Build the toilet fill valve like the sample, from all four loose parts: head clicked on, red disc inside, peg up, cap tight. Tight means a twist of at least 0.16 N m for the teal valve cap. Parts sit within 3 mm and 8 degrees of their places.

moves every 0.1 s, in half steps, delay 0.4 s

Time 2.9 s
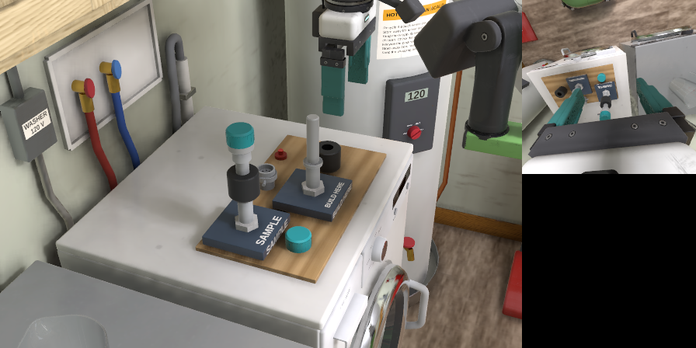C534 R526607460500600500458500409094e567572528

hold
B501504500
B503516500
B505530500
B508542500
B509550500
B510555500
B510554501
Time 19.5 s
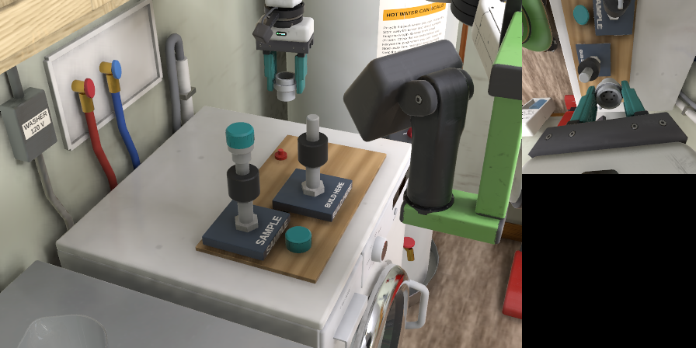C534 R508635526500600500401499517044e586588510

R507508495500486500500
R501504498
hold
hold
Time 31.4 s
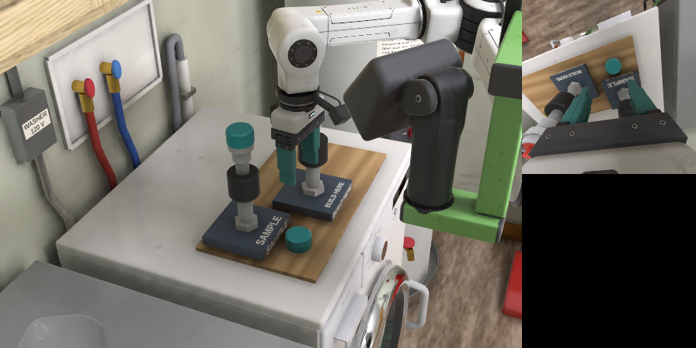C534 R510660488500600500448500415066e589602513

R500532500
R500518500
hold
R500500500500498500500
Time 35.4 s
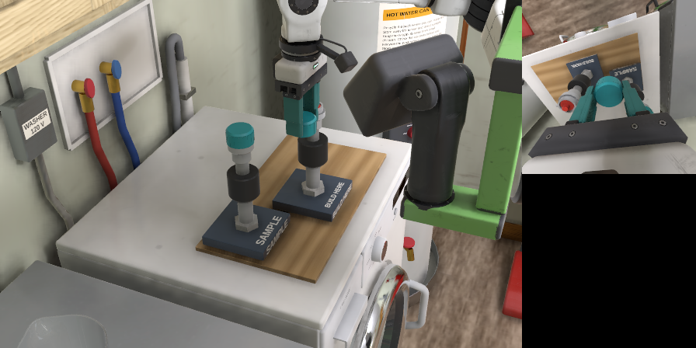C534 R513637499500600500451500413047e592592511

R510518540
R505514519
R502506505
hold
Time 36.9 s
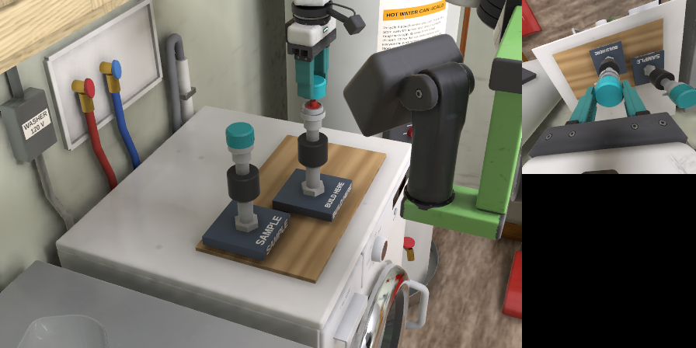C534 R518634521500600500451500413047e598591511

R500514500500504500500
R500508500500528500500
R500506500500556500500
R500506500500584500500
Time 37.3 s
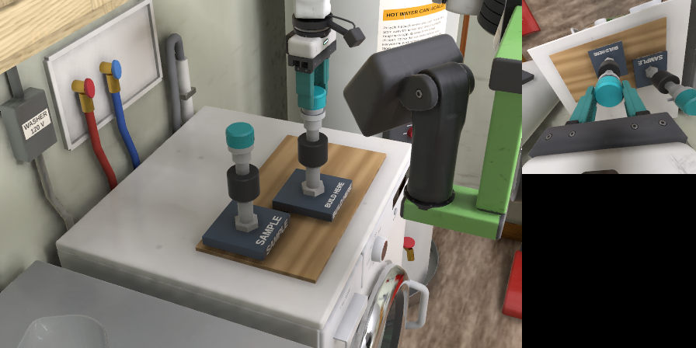C534 R518640521500600500451500413047e599594511

R500506500500602500500
R500506500500612500500
R500506500500614500500
R500506500500614500500
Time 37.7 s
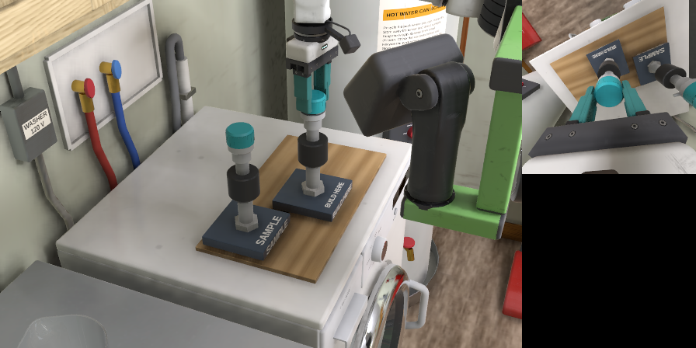C534 R518641520500600500435500424047e599594511

R500506500500614500500
R500506500500614500500
R500506500501614498500
R500506500501614498500
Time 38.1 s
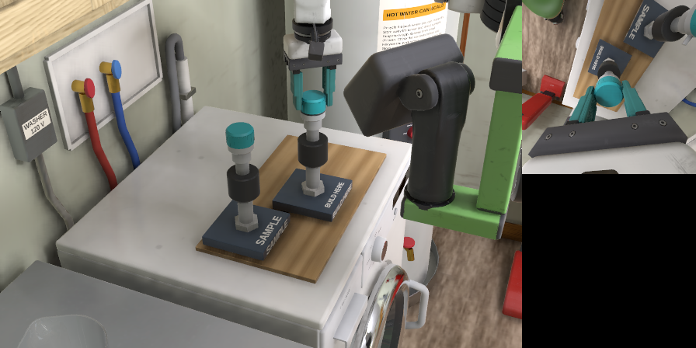C534 R518641520500600500400500490047e599592511

R500506500500614500500
R502506501500614500500
R502506501500614500500
R500506500500614500500
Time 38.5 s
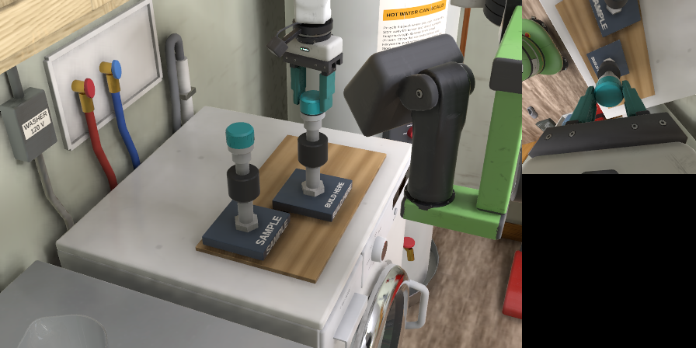C534 R518642520500600500425500566047e599588510

R500506500500614500500
R500506500500614500500
R502506501500614500500
R502506501498614499500
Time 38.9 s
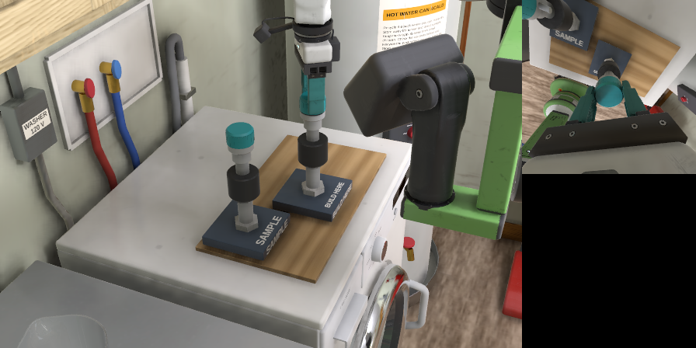C534 R518642520500600500496500600047e600585509

R500506500498614499500e500500500
R500506500500614500500
R500506500500614500500e499492497
R500506500500614500500e501506503
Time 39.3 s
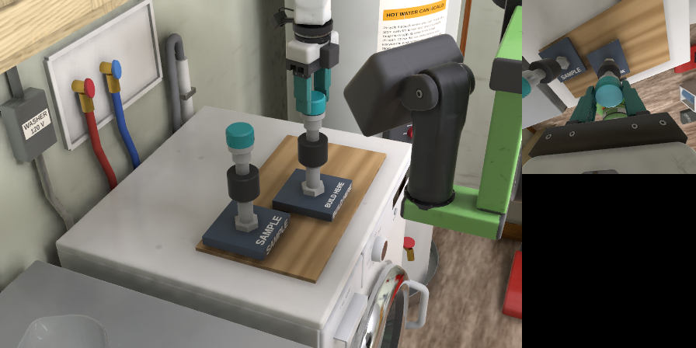C534 R518642520500600500570500572047e599580507

R500506500500614500500
R500506500500614500500e502504501
R500506500500614500500e501510503
R500506500500614500500
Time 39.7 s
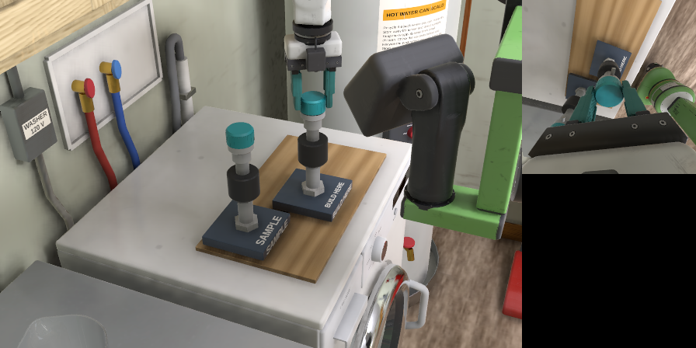C534 R518642521500600500600500499047e599578507

R500506500500612500500e499490497
R500504500500592500500
R500504500500566500510
R500504500500538500500
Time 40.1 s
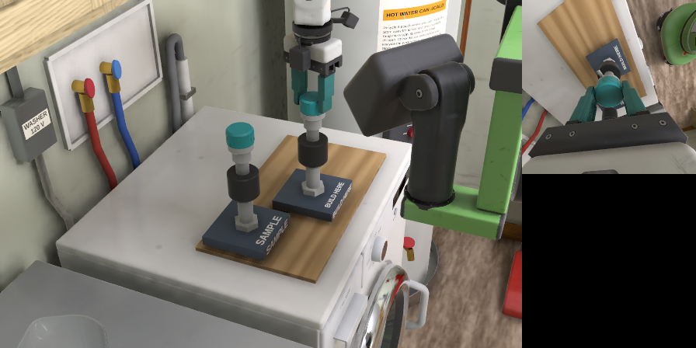C534 R518642521500600500568500427047e599579507

hold
hold
hold
hold
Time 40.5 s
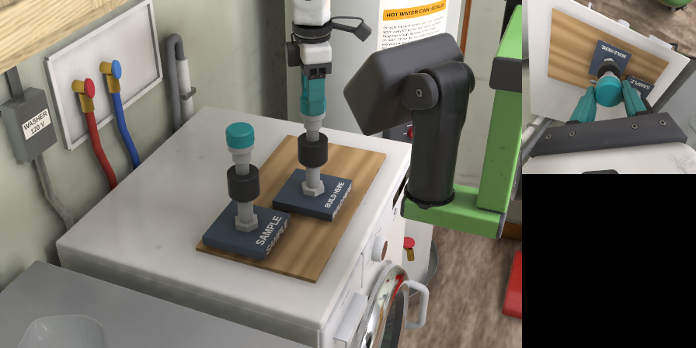C534 R518642521500600500509500400047e599576506

R501498498500496500500
R500498500500476500500
R500498500500454500500
R500498500500430500500
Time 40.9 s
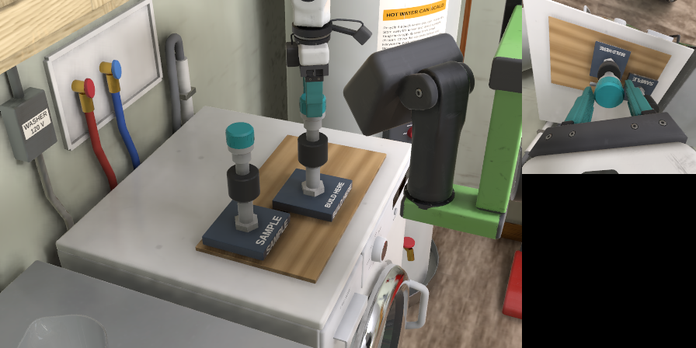C534 R518643521500600500503500400057e599576506

R501498498500418500500
R502498501500426500500
R502500501500444500480
R500500500500470500500
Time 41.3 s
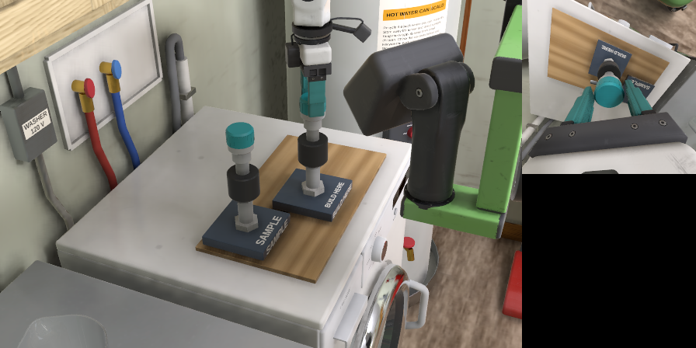C534 R518643521500600500519500402057e599577507

R500500500500490500500
hold
hold
hold
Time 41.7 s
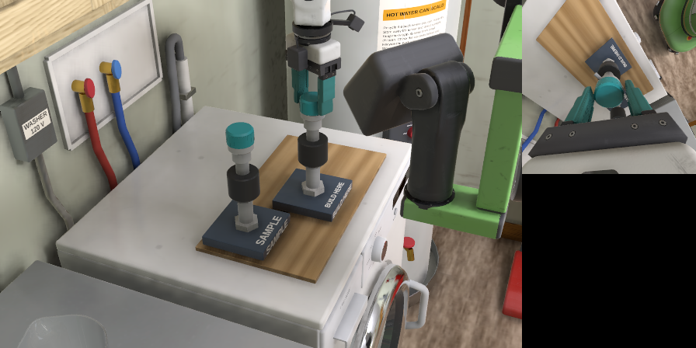C534 R518642521500600500565500424057e599580508

R500500500500504500500
R500506500500520500500
R500512500500542500500
R500514500500566500500
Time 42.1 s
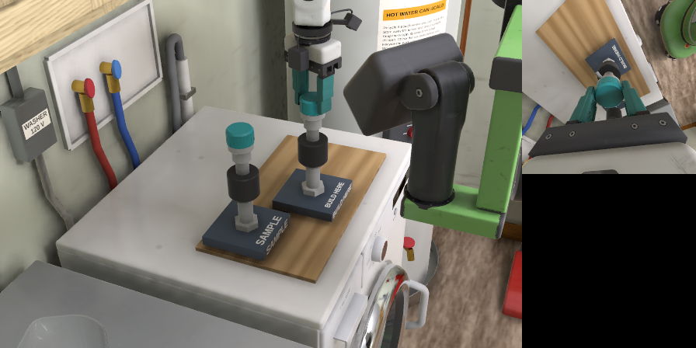C534 R518642521500600500568500427047e599580508

R500516500500578500500
R500516500500572500500e501498498
R500516500500554500500
R500516500500532500500
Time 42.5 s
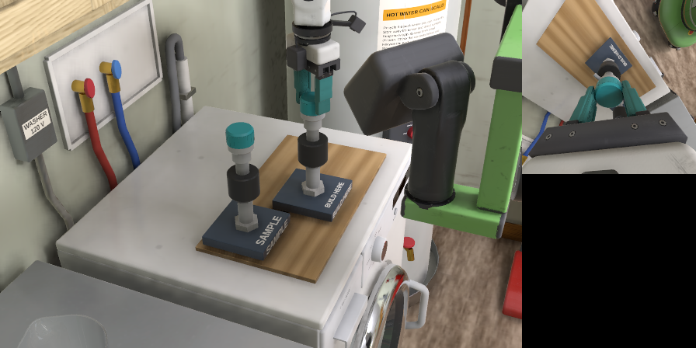C534 R518642521500600500552500415047e599579507

hold
hold
hold
R502508501500502500519
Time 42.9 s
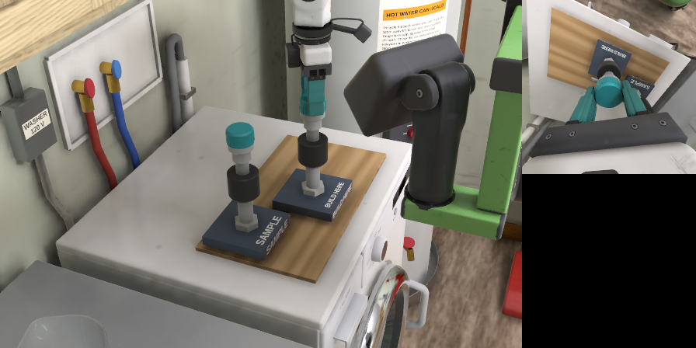C534 R518643520500600500511500401047e599577507

R502502501
hold
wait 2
R501500498
hold
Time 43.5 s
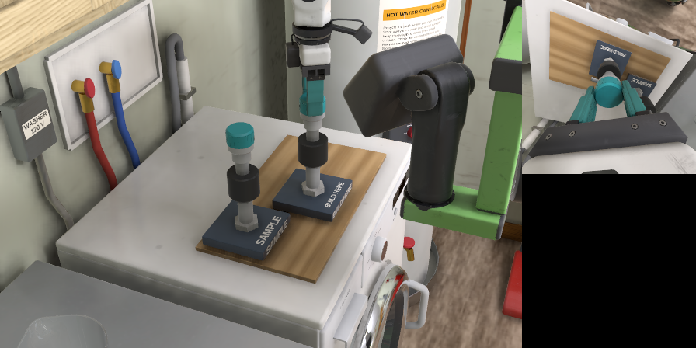C534 R518643520500600500509500400047e599576506

hold
hold
R500476500500500500520
R500448500
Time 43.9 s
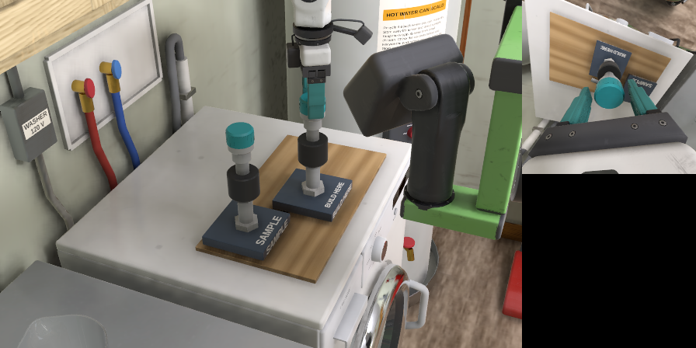C534 R518643520500600500508500400066e599577506

R500414500e499482493
R500396500e498480492
R500406500e494474490
R500428500
R500458500
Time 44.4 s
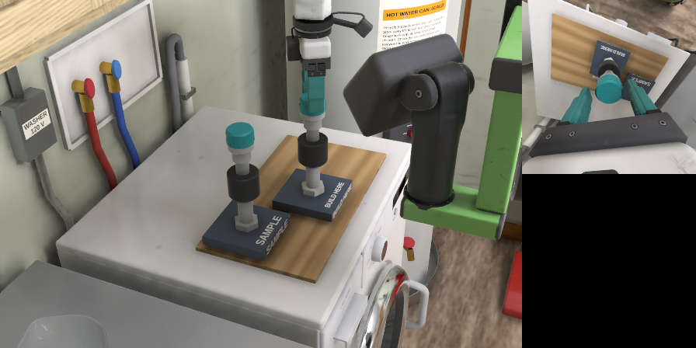C534 R518638520500600500508500400066e599574505

R500482500
R500494500
hold
hold
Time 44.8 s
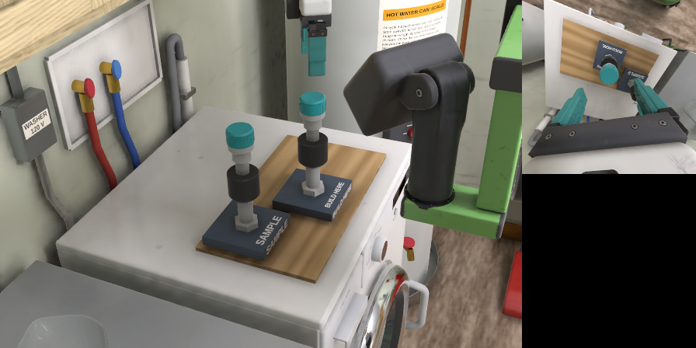C534 R518619521500600500508500400086e599569503

hold
R500520500500500500476e499516502
R500544500
R500570500
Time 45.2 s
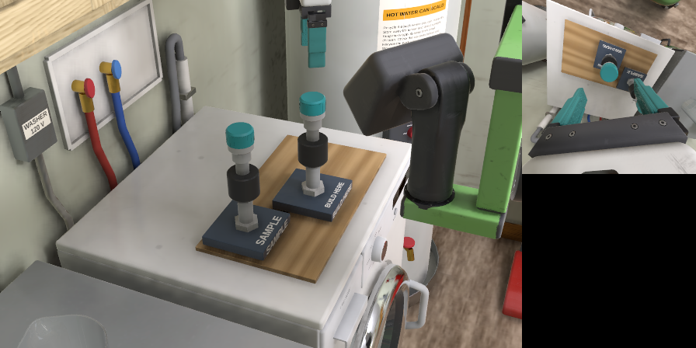C534 R518617521500600500508500400086e598568503

R501582498
R501588498
R500580500
R500556500
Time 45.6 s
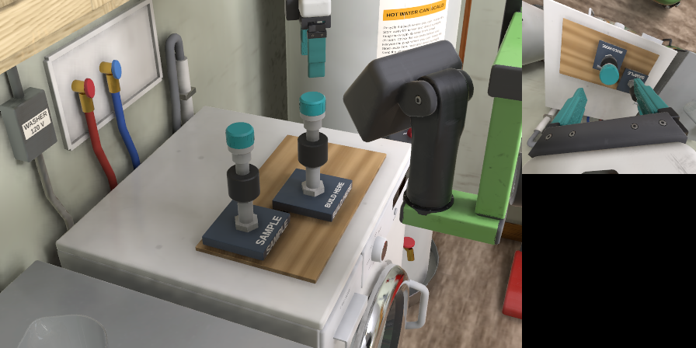C534 R518623521500600500508500400082e598571503

R500530500
R501510498
hold
R500500500
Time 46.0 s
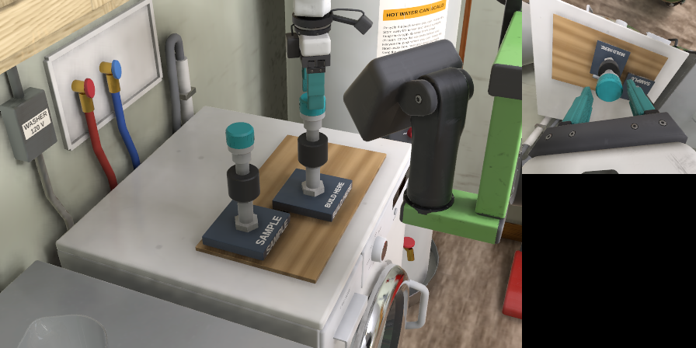C534 R518640521500600500508500400062e599578506

R500500500500500500475
R500500500
hold
hold
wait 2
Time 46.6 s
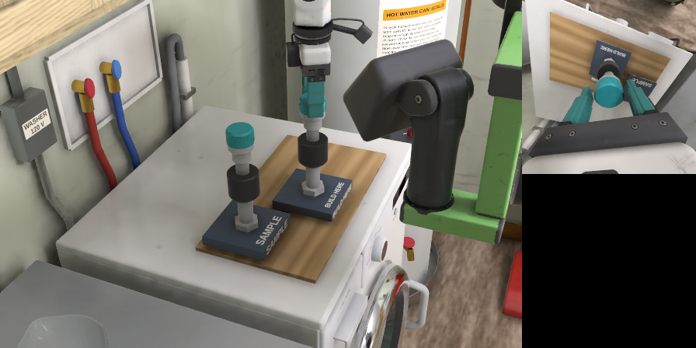C534 R518643520500600500508500400062e599580507

hold
hold
hold
R500500500500494500500
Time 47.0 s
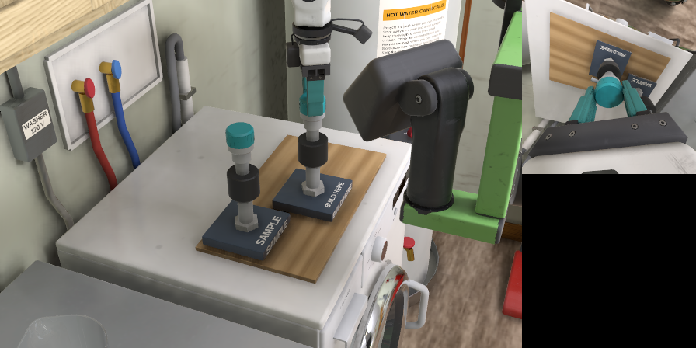C534 R518643520500600500508500400047e599580507

R500500500500488500500
R500500500500480500500
R500500500500476500500
R500500500500476500500
R500500500500476500500
R500500500500478500500
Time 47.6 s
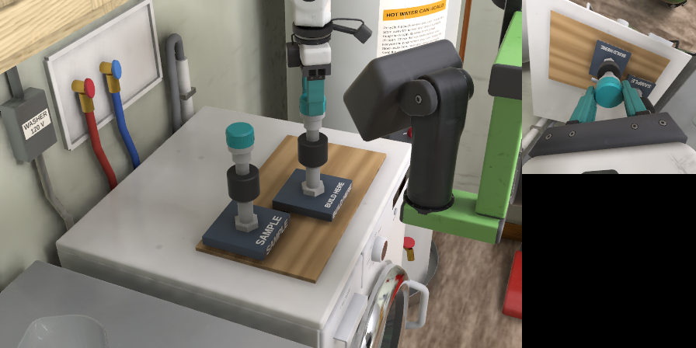C534 R518643520500600500512500401047e599581507

R500500500500484500500
R500500500500490500500
hold
hold
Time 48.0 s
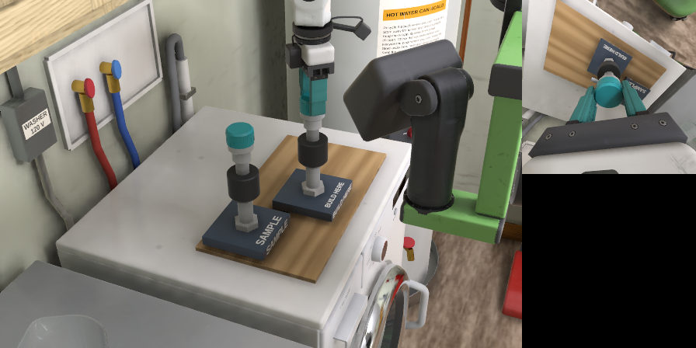C534 R518643521500600500528500404047e599582508

R500506500
R500512500
R500514500500506500500
R500516500500514500500
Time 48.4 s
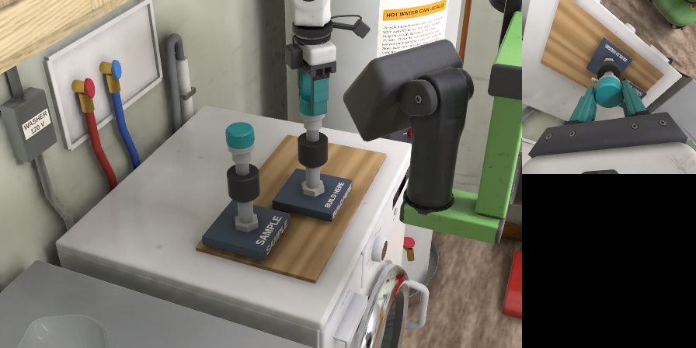C534 R518643521500600500535500406047e599582508

R500516500500518500500
R502516501500518500500
R502516501500514500500
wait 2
R500508500501502498510
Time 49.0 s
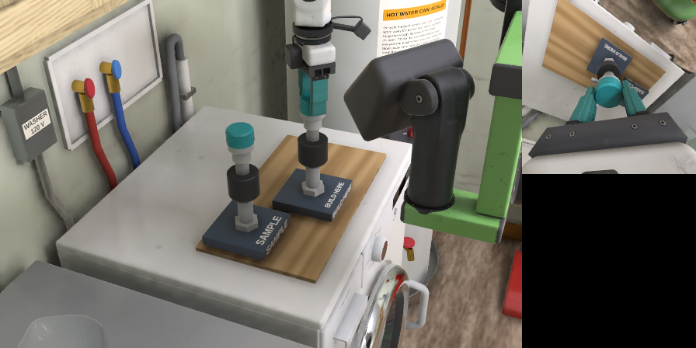C534 R518643520500600500529500404047e599582508

R500502500
hold
R500502500500502500500
hold
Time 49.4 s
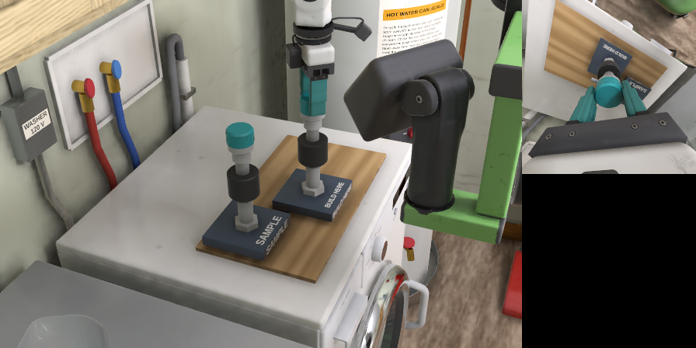C534 R518643520499600500524500403047e600581507

hold
hold
R502494501500500500529
R502474501
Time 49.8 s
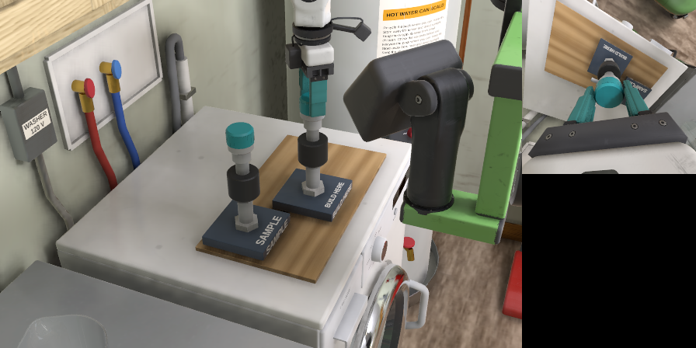C534 R518643521500600500523500403056e599581507

R500448500e499482493
R501416498
R500396500
R501402498
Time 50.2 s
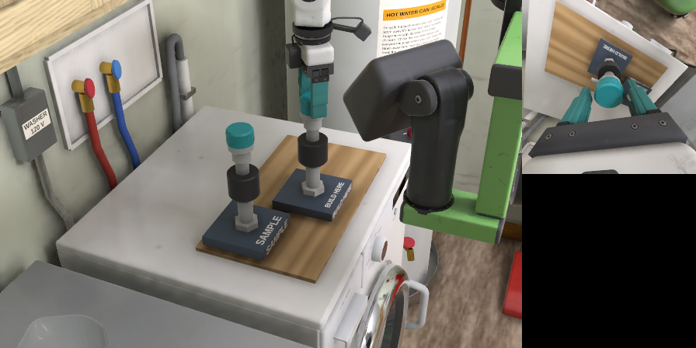C534 R518642521500600500523500403070e599581507

R498428499
R500460500
R500482500
hold
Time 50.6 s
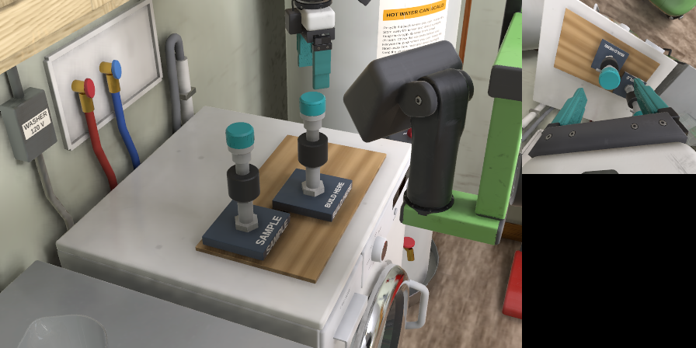C534 R518624521500600500523500403086e599574505

hold
hold
hold
hold
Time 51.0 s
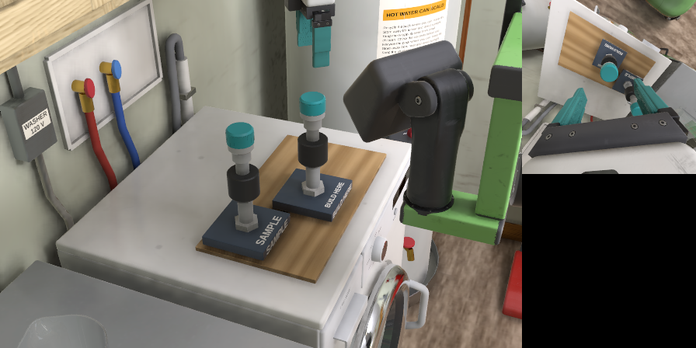C534 R518617521500600500523500403086e598569502

hold
hold
hold
hold
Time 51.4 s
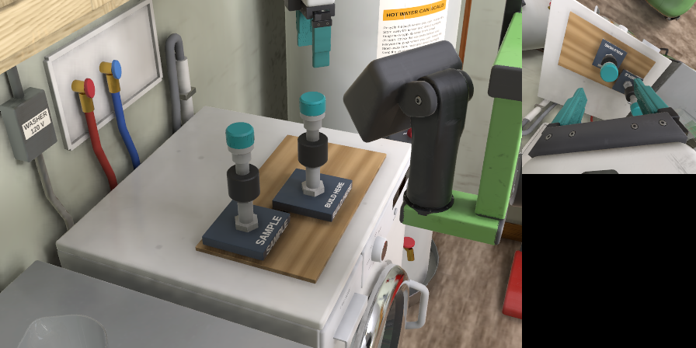C534 R518617521500600500523500403086e598569502

hold
hold
hold
hold
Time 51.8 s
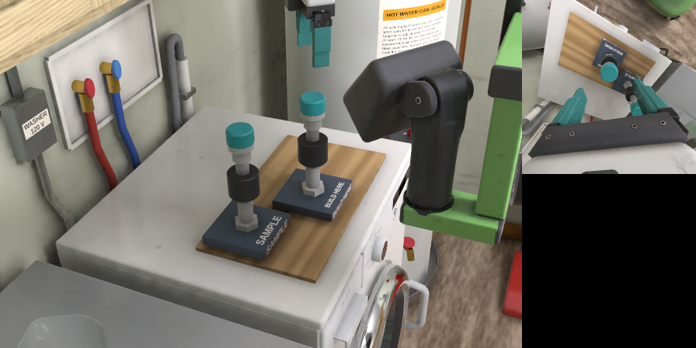C534 R518617521500600500523500403086e598569503

done
